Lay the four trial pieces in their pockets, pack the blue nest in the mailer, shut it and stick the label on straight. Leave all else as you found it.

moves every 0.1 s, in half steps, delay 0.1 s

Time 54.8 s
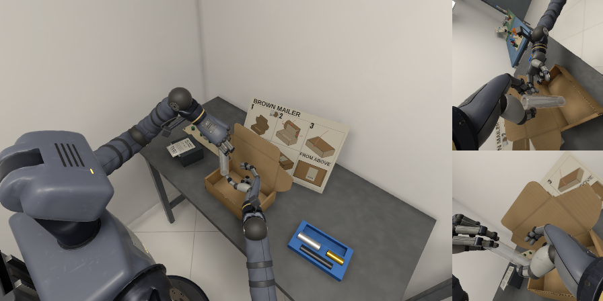C546 R504666388434501575575500566057t515511624i524583625m506582625r490540566l478539559e521697261 L493647398530591530428500569028t516474624i524431625m506430625r490458556l478458551e411657424

hold
Lt500489498i498506499m501505499r499499500
R497500503t500504500i500496500m500497500
R482500519501500498500t501505500i500498500m500499500
R468500533t500503500i500497500m500498500
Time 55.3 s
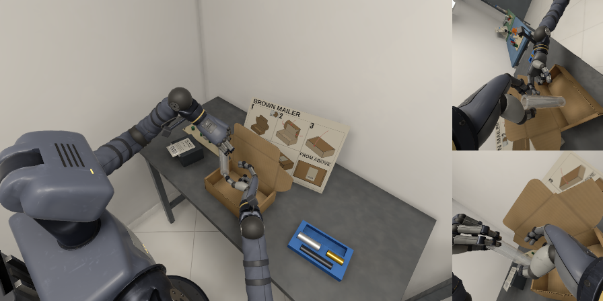C546 R503666389434500575575499566053t515513624i524581625m506581625r490540566l478539559e519700263 L493647398530591530428500569029t515474624i523431625m507430625r490457556l478458551e411657424

R463500542503502497500t500503500
R464500541t500507500i500496500m500496500r500500498l501500499e470522550
R478500524t500501500i500499500m500499500r499500500l501500500e484510529
R494500508t500498500r500500501
Rr500500501l500500501
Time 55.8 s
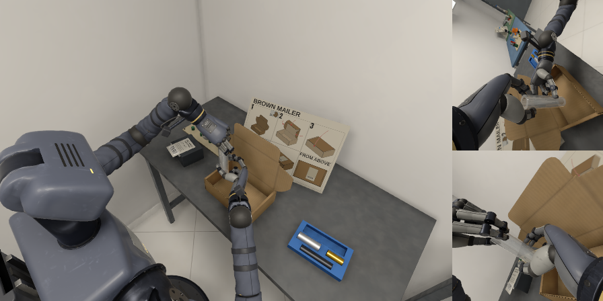C546 R495666398434500575575497566045t515518624i524578625m506578625r490540565l479539559e512705274 L493647398530591530428501569029t515474624i523431625m507430625r489457556l478458551e412657424

Rt500503500i500496500m500496500
Rt500512500i500489500m500489500
Ri500489500m500489500
Rt500501500i500500501m500500501
Rt501504499i499500500m500501500r500500498l500500499
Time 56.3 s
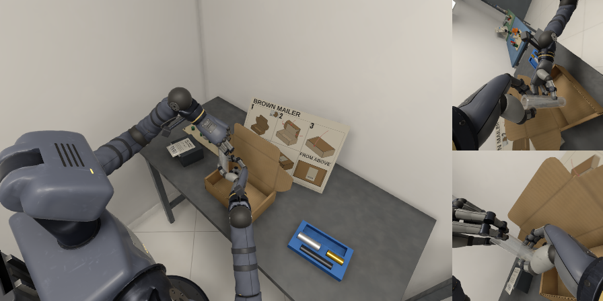C546 R495666397434500575575497566032t515523624i524570625m506570625r490540566l479539560e512705274 L493647398530591530428501569029t515474624i523431625m507430625r489457556l478458551e412657424

Rt501509498i499497499m500498499r500500497l501500497
Rt501509498m500496498r500500497 Lt500492498i500504499m500504499
Rt501510498i500493499m500494498r500500497l501501497 Lt500497500i500501500m500501500
Rr500500497 Lt500501500i500499500m500499500
Rr500500497l500500498 Lt500502500i500498500m500498500
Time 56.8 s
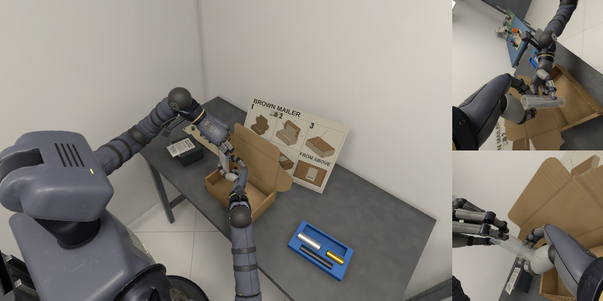C546 R495666397434500575575497566031t515525624i524570625m506570625r490540562l479540556e512705274 L493647398530591530428501569030t515475625i523430625m507430626r489457556l478458551e412657424

R498498499r500500497l500500498 Lt500503500i500497500m500497500
Rl500500498 Lt500504500i500496500m500496500
R500498500501500498500i499495499r500501497l500501498 L500500500t500508500i500493500m500493500r500501502l500501504
Lm500495500r500502506l500501503
Lr500501504l501502506
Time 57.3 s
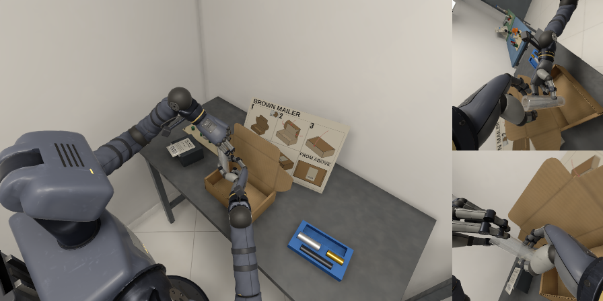C546 R495666397434500575575497566030t515525624i524570626m507570625r490540558l479540553e512705274 L493647398530591530428501569044t515482625i523423625m507423626r490458558l478459553e412657424

Rr500501499l500501499 Ll501500503
L500494500r500500502l500500503
L500466500l500500502
R505500494498500499500r499501499 L499442502497498500500t500495500i500504500m499505500r500501505l501501503
R531502468489498488500 L497452510487492500500i500505500
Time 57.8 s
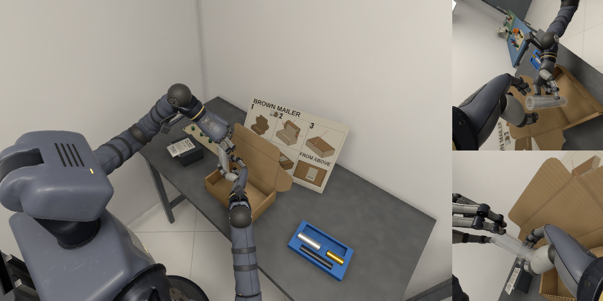C546 R495666397434500575575497566031t515525624i523570626m507570625r490542557l478542551e512705274 L493643399530591530428501569048t515485624i523421625m507421626r490459563l478460558e413655424

R559502440479496478500 L495478519479484501500t500495500i500505500m500506500
R574502428476496475500 L493498525472480500500t500495500i500505500m500505500
R575504427475496474500 L491506526470480499500t500496500i500505500m500504500
R574506428475496474500 L490506528470478499500i500501500
R571504429475496474500 L489506530470478502500t500493499i500503500m500504499r500500498l500500498
